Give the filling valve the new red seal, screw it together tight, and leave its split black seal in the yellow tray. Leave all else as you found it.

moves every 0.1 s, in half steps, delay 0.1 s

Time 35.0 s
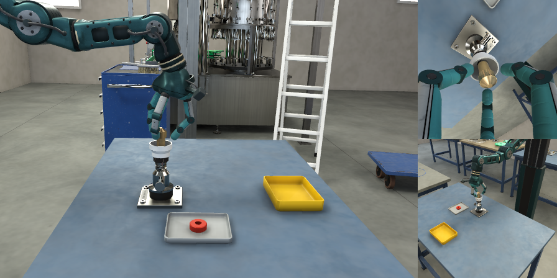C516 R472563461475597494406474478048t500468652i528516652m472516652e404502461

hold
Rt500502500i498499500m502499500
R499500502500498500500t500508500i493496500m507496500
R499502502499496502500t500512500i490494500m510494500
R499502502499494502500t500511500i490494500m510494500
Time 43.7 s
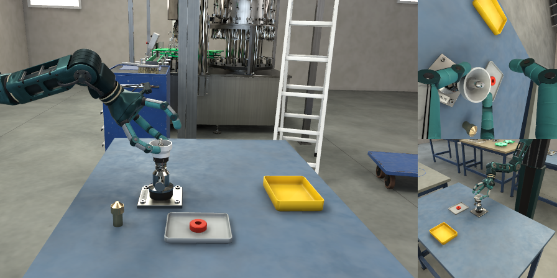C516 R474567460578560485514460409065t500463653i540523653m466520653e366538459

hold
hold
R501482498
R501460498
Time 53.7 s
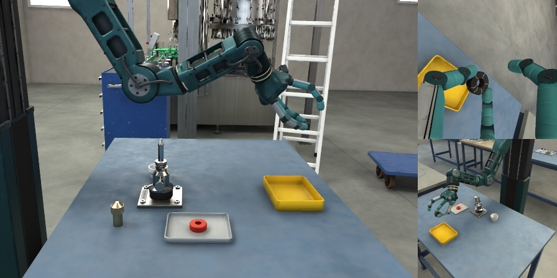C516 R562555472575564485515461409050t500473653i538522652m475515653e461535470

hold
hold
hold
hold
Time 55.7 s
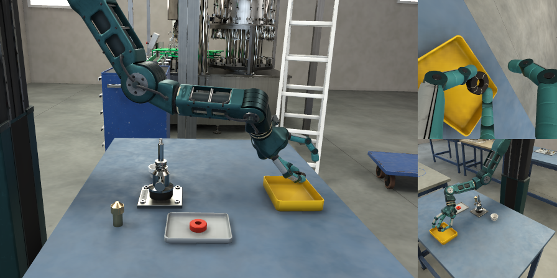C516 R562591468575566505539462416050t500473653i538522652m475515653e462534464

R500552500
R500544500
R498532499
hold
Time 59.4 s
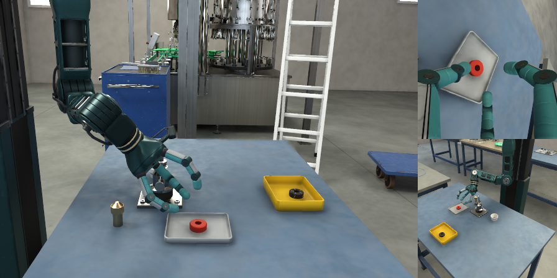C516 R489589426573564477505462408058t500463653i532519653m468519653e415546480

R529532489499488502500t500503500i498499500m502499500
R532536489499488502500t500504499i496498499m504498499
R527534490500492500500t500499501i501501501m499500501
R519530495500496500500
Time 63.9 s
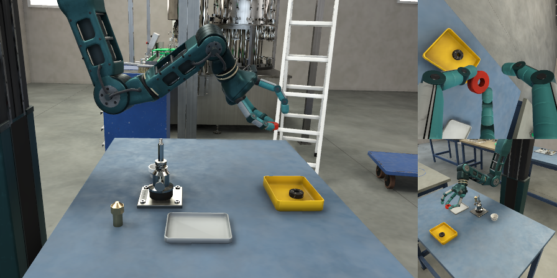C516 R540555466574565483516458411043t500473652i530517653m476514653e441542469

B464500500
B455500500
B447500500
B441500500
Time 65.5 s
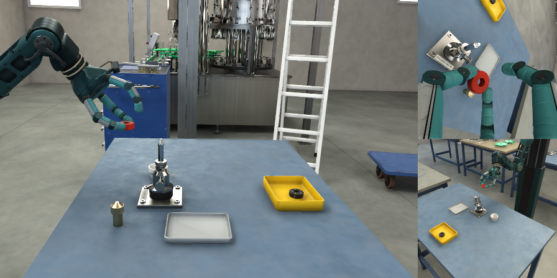C516 R450554454575564483516458411043t500473652i530517653m476514653e353542458

hold
hold
hold
hold
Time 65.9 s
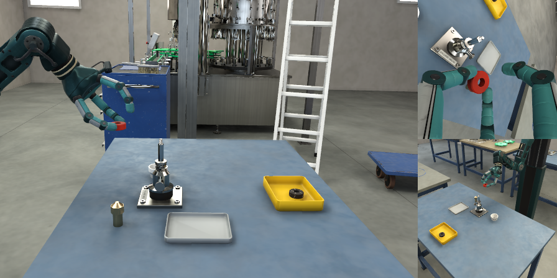C516 R449555454574565483516458411043t500473652i530517653m476514653e352542458

hold
hold
hold
hold
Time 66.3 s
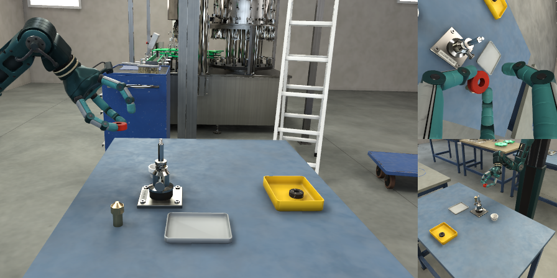C516 R449554454574565483516458411043t500473652i530517653m476514653e352542458

hold
R511502509
R520502517
R533504526499500502500
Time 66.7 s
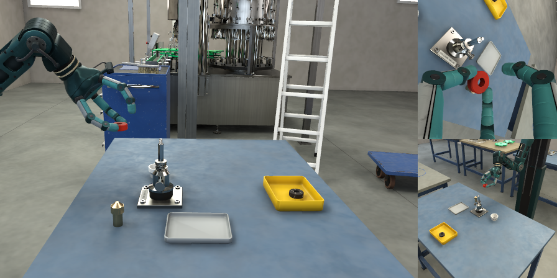C516 R450555455574565483516458411043t500473652i530517653m476514653e354542458

R543506534
R539506532499500502500
R528504523499500502500
R515502511
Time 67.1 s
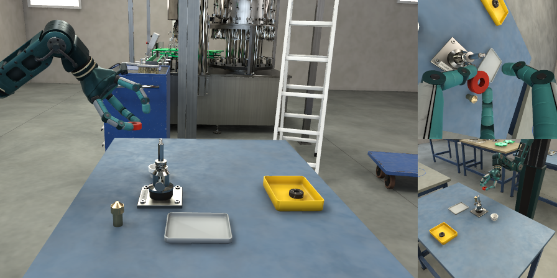C516 R458556461573565482516457411043t500473652i530517653m476514653e360540460

hold
hold
hold
hold
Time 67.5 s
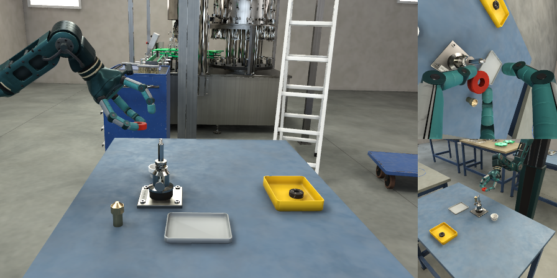C516 R459556462573566482516457411043t500473652i530517653m476514653e360539460

R519502499
R539506497
R555508493
R561512492502500501500
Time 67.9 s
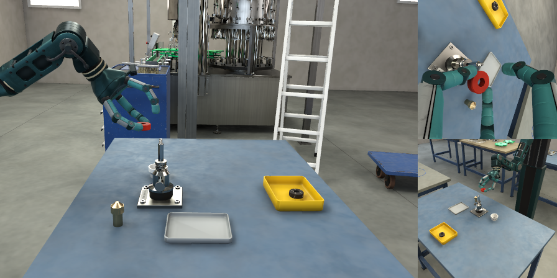C516 R464557462573566482516457411043t500473652i530517653m476514653e366537460

R545520494
R523528497
R507528500
R500526500
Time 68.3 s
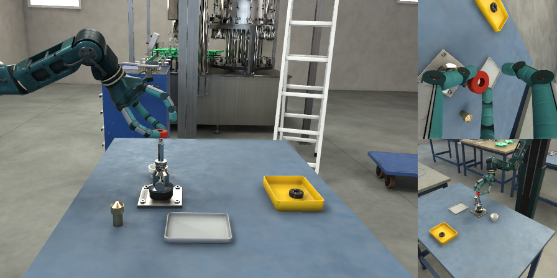C516 R473562461573566482517458411043t500473652i530517653m476514653e370534459

R497526501
R500528500
R500538500
R500544500
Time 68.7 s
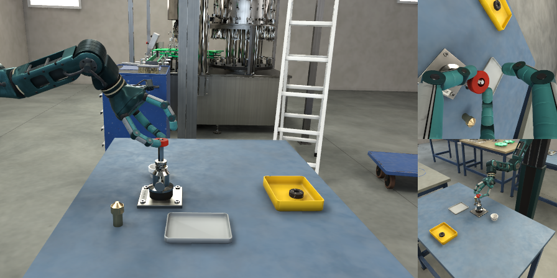C516 R473568461573566482517458411043t500473652i530517653m475514653e369535459

R499542502
R499534502
R499520502
R500506500
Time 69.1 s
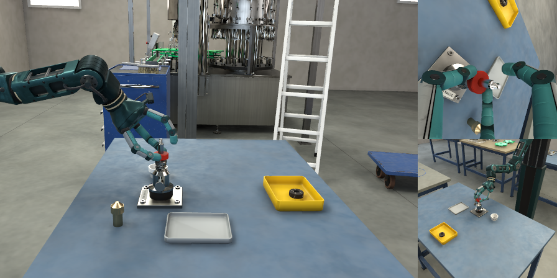C516 R473576461573566482517458411043t500472652i530517653m475514653e368536460

hold
R500500500
Rt500500501m502499500
Rt500500501m501500500
R500498500t500500499m500500499
R500498500t500499499i501501500m499500499
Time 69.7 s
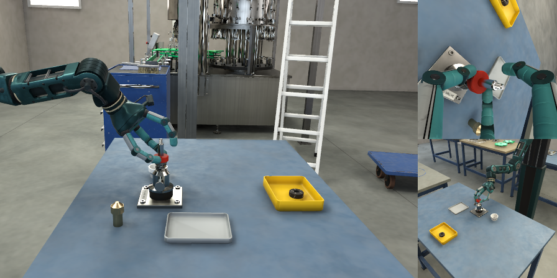C516 R473576461573566483517458411045t500471653i530517653m474515654e368536459

R500494500t500498499i502501500m499501499
R500480500t500498500i503502500m498501500
R500464500t500494500i505503500m494503500
R500442500t500489501i509505500m489506500
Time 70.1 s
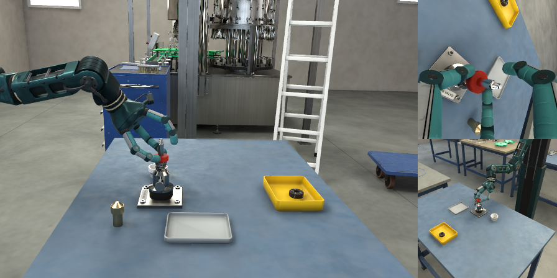C516 R473573461573566483517458411049t500469652i532518653m473516653e368536459

R499428502t500486501i510506500m488507500
R497434510500498500500i507504500
R491450523501496498500i502501500
R481476549501492498500
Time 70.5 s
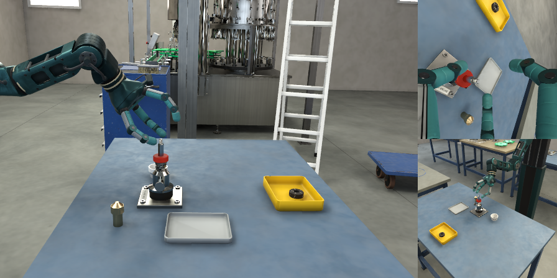C516 R472560462573566483518458411075t500455653i541524653m461523653e370535460

R470502571502488497500t500499500
R467530585503486495500
R466552586503484495500
R468570579503482495500
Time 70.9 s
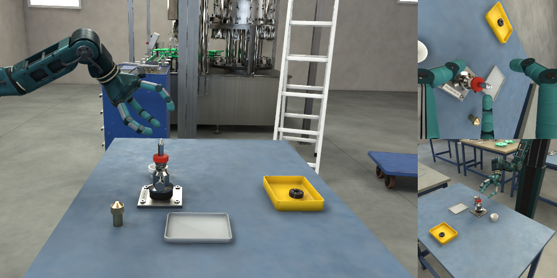C516 R466562478576564491524459412076t500454653i541524653m460523653e362538465

R470582571503482495500
R472582563503482495500
R475574555505484496500
R483558541504488498500
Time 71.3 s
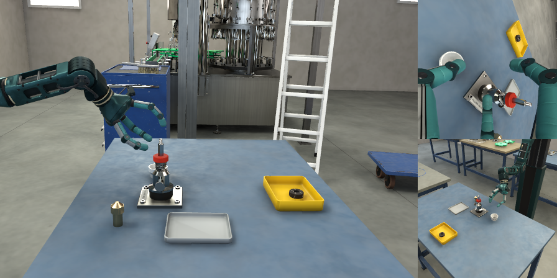C516 R460578492579561502533459415076t500454653i541523653m460523653e354542466

R488538528501492498500
R494518515
R497506505
hold
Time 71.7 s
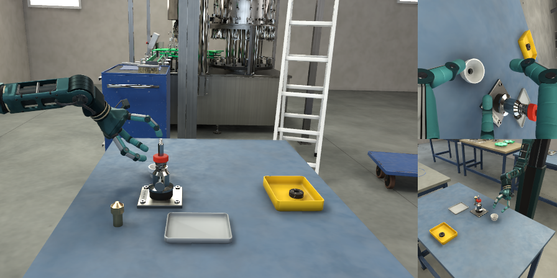C516 R458585498580560506537460416076t500454653i541523653m460523653e353542467

hold
R510510499
R522520499
R530530501
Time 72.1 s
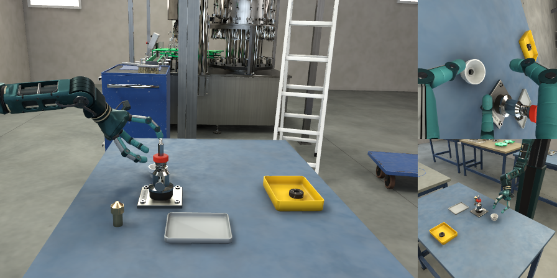C516 R459587498579560506537460416076t500454653i541523653m460523653e356541467

R532536500
R528536500
R521530500
R513524501
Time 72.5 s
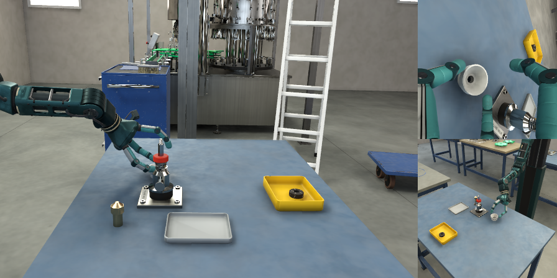C516 R465595498579560506537460416076t500454653i541523653m460523653e363538468

R509520501
R504514500
hold
hold
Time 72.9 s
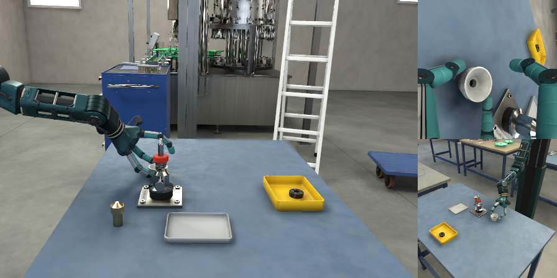C516 R467598498580560506537460416076t500454653i541523653m460523653e365537469

hold
Rt500509500m507496500
hold
Rm507496500
hold
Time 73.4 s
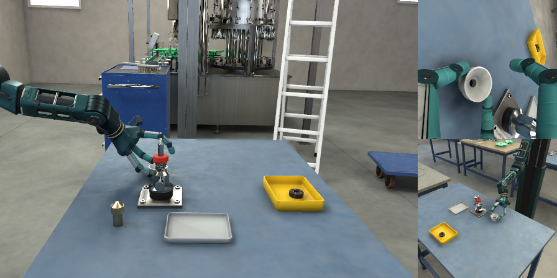C516 R467598498579560506537460416067t500461653i541523653m465520653e365537469

Rt500504500m506497499
Rt500505499m508496498
Rt500507498m508495498
Rt500508498m508495498
Rt500508497
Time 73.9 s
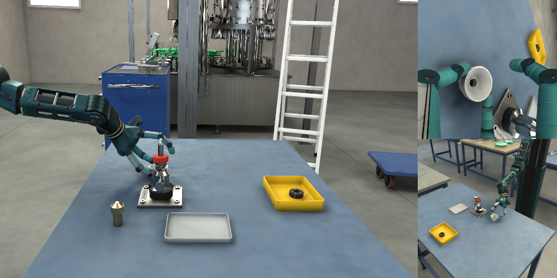C516 R467598498579560506537460416065t500462653i541523653m466520653e365537469

Rt500508497
hold
hold
R500482500
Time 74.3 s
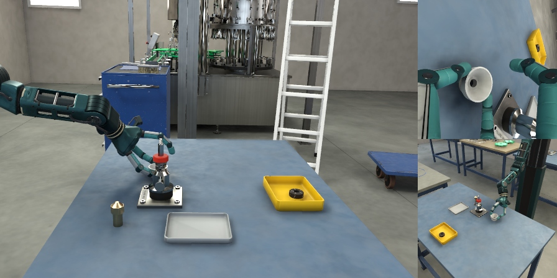C516 R467598498579560506537460416065t500463652i541523653m466520653e365537469

R500462500
R500436496
R502414489500504500500
R505398473500508500500
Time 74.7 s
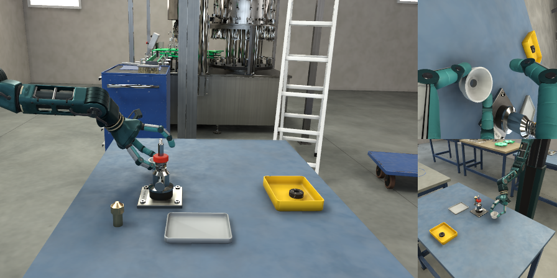C516 R467588498579560506537460416065t500464652i541523653m466520653e362538468

R508392458500512500500
R510392448500516500500
R510398443500518500500
R513416431497516501500
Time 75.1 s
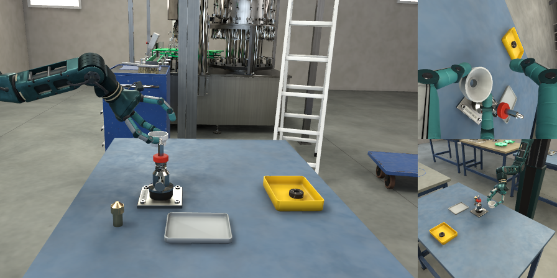C516 R468565488580561499529460413065t500464652i541523653m466520653e364538466

R515436416497516501500
R518462406498516499500
R517486408500514500500
R514498425500512500500
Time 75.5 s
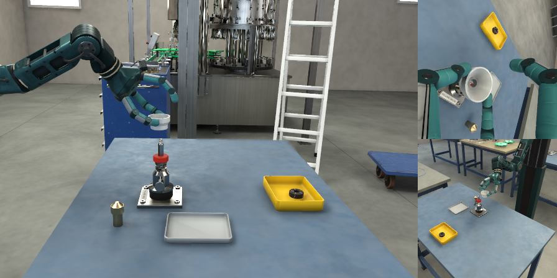C516 R471554470579561489519459411065t500464652i541523653m466520653e368535461

R510500448500508500500
R504500474
hold
R499500502498502499500
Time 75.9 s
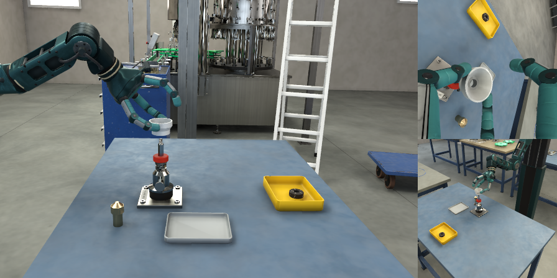C516 R473554460578561486515460410065t500464652i541523653m466520653e369535458

hold
R500500500
hold
R500510500499500502500
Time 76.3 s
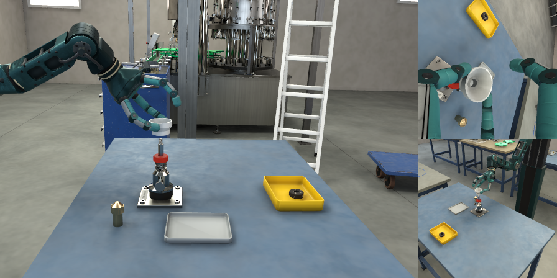C516 R473554461578561485514459410065t500464652i541523653m466520653e369535459

R501520503496498502500
R501526503
R499526502
R498524499
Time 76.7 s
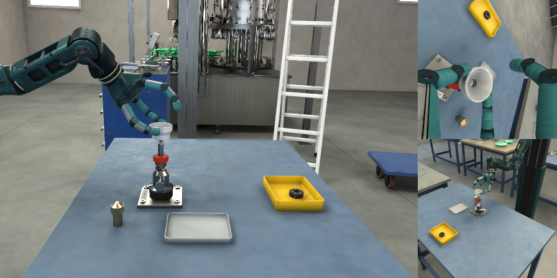C516 R473558461578561484515458411065t500464652i541523653m466520653e368535459

R498522499
R500526500
R500532500
R500532500
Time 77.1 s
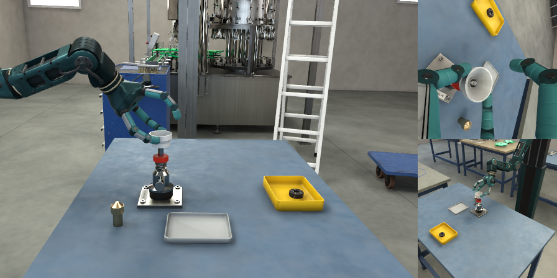C516 R473564461578561484515458411065t500464652i541523653m466520653e367536459

R500526500
R500516500
hold
hold
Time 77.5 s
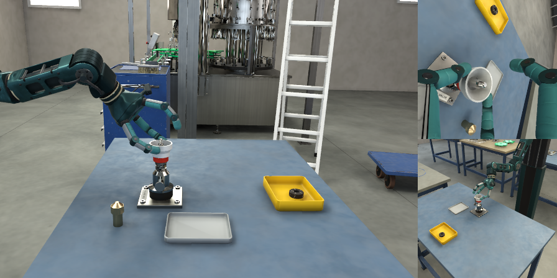C516 R473568461578561484515458411065t500464652i541523653m466520653e366536459

hold
Rt500500501m502499500
R500498500m501500500
Rt500500499m499500500
R500494500t500500499i501501500
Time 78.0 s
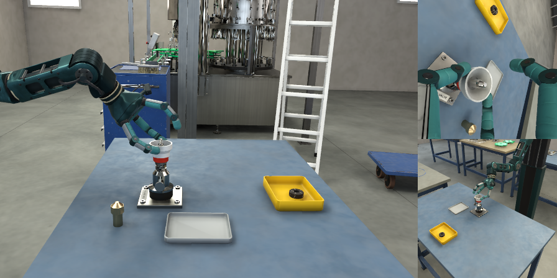C516 R473568461578561484515458411067t500462652i541523653m464521653e366536459

R500480500t500499499i502501500m499501500
R500462500t500498500i503502500m498501500
R498450496497498498500t500498500i501501500
R495448493490494497500t500496501i499500500m497501500
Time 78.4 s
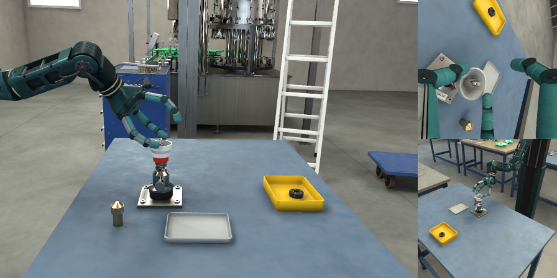C516 R473561461578561484516457411071t500460652i543525653m463521653e367536459

R486462480474482496500t500496501i497499500
R477478468459470495500i496498500m499501500
R469494454446456496500t500498500m500500499
R465504449437446500500
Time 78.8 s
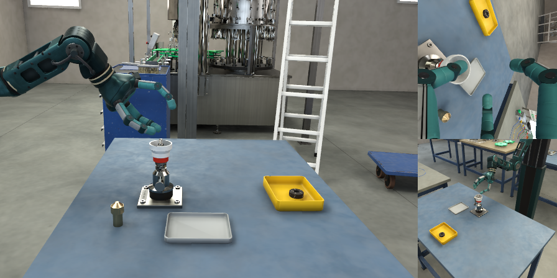C516 R469555454583554486531434431072t500457652i540523653m461522653e365537457

R462516445436440506500
R465524445437436512500
R468534449442432519500
R472540453446428524500
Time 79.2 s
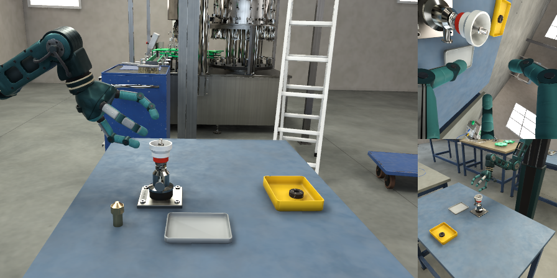C516 R461560443582557501556418486072t500456652i539523653m462522652e364537454

R476546458453428528500
R478550462458430531500
R481550466464428537500
R481550466469426545500
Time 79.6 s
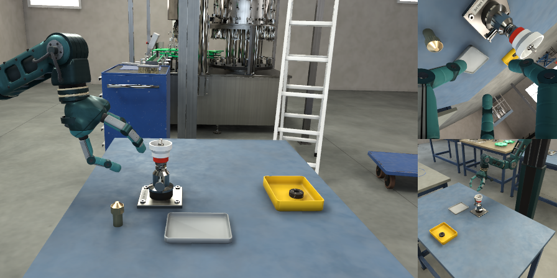C516 R456571435562576520565437543072t500456652i539523653m462522652e371533449

R484548468475428546500
R485546470481434544500
R489534480488450537500
R491522488492466525500
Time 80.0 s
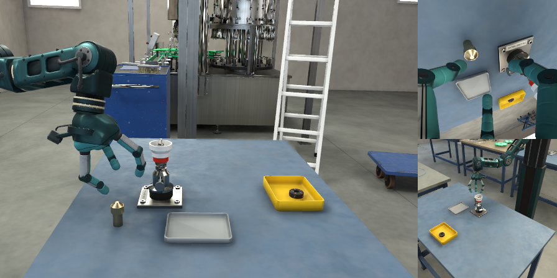C516 R452581429523593528551464578072t500456652i539523653m462522652e384522445

R494512494497482512500
hold
hold
hold
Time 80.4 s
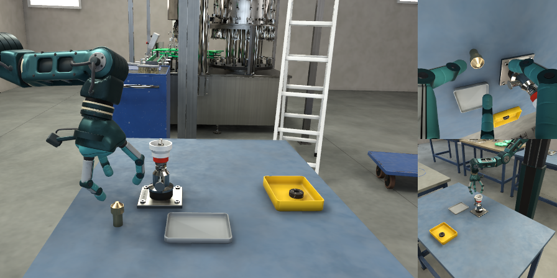C516 R451582428516594529547467582072t500456652i539523653m462522652e387519445

R501512498498502499500t500503500i497498500m502499500
R503526495t500508500i492496500m507496500
R503538495t500512500i489494500m510494500
R501542494500502500500t500511500i490494500m510494500
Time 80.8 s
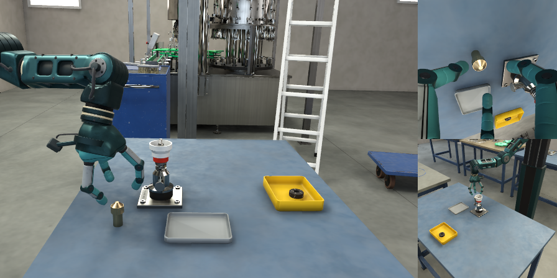C516 R451587427516595528547468582058t500463652i533519653m467519652e387518444

R500542496t500506499i492495498m507496498
R501536498t500501500i498499500m501499500
R501530498t500503499i496498499m503498499
R500526500t500511497i487492495m513492496
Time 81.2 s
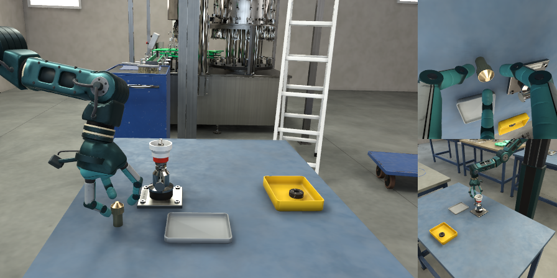C516 R451595427516595528548468582045t500469652i526515652m473516652e390515443

R500516500t500501500i497498499m502499500
R500506500i504502501m497502501
Rt500494502m494504503
Ri505503502
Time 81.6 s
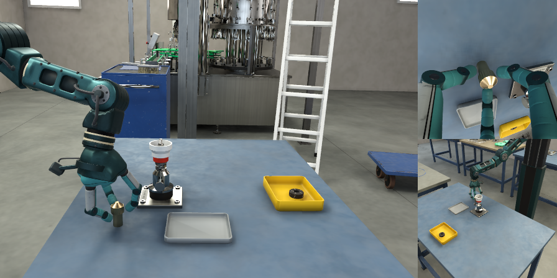C516 R451597427516595528548468582041t500471652i524514652m475514652e391514443

Rt500502501i499499501m501499501
Rt500508500i493496500m507496500
Rt500507500i495497500m505497500
Rt500506498i492495497m509495497
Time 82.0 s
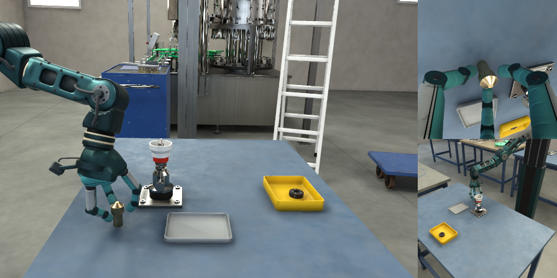C516 R451597427516595528548468582032t500476652i521512652m479512653e391514443

Rt500502500i499499500m502499500
Rt500504500i497498500m504498500
Rt500502499i497498499m503498499
Rt500510495i486492493m514492492
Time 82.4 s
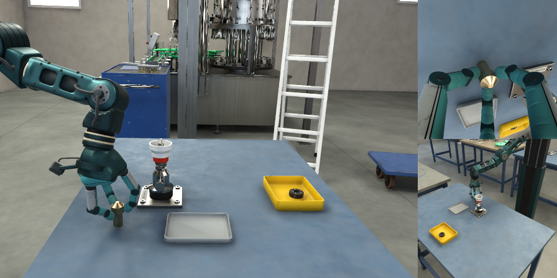C516 R451597427516595528548468582025t500479652i519511652m482511652e391514443

Rt500517491i478487486m523487485
Rt500518491i477486485m524486485
R500496500m523487486
R500482500i478487486m522487486
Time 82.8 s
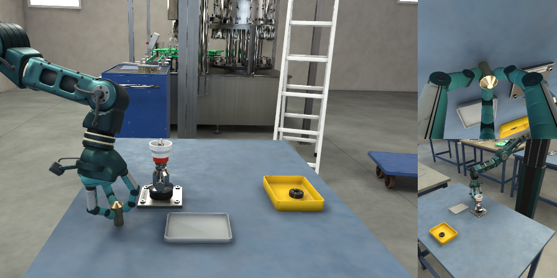C516 R451597427516595528548468582021t500481651i517510651m484509651e391514443

R499466502
R501446503500494500500
R505428507503486499500
R512416519506462497500
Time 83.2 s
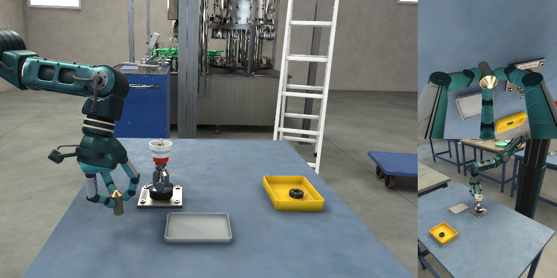C516 R452587427515594529544467584021t500481651i517510651m484509651e388518444

R521414531509436496500
R528414540507420495500
R530414543505412496500
R532418549499408495500
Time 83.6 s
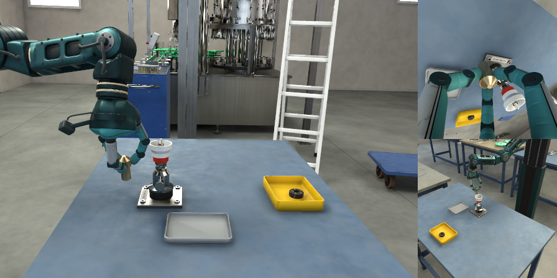C516 R456568435499592538494462592021t500481651i517510651m484509651e392514446

R533428554495408493500
R537444563491408492500
R542458571487410490500
R544476575485414489500
